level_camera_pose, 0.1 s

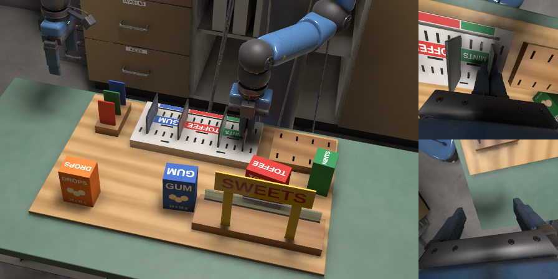R -321 924 1225, 0 100 0, -23 0 -97, 94. L 140 1007 1074, 0 100 1, 98 0 -22, 7. Base. Camera 1078, 3 70 72, 100 -5 0
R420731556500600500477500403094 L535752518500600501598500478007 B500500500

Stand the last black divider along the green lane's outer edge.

L535753518500600501598500478000
